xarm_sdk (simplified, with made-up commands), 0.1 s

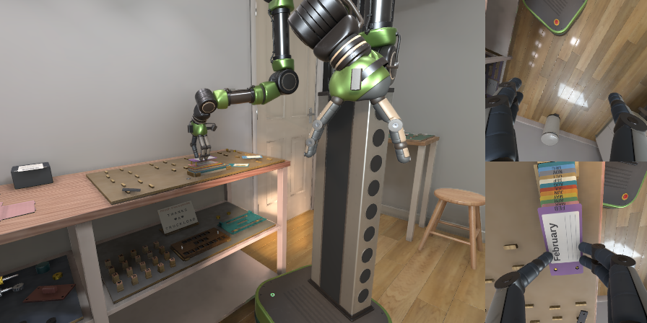R 401 -315 92, 0 0 -100, -25 97 0, 39, tips 0 -29 146, 12 27 147, -12 27 147. L 321 392 213, 0 0 -100, -58 82 0, 126, tips 0 75 145, 12 -74 147, -12 -74 147. Base. Camera 676 690 295, -42 -88 -22, -90 43 -3
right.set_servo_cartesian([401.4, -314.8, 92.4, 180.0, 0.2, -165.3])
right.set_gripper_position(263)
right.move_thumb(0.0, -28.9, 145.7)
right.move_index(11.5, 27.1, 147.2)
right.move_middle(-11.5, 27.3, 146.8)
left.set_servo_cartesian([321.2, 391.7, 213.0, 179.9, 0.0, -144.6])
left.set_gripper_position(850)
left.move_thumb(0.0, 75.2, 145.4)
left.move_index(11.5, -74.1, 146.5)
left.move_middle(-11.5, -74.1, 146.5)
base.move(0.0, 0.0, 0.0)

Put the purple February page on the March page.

right.set_servo_cartesian([401.5, -314.6, 85.8, 180.0, 0.2, -165.3])
right.set_gripper_position(162)
right.move_thumb(0.0, -25.1, 144.9)
right.move_index(11.5, 23.9, 146.4)
right.move_middle(-11.5, 24.2, 146.0)
left.set_servo_cartesian([321.1, 391.7, 213.0, 179.9, 0.0, -144.6])
base.move(-0.1, 0.0, 0.0)
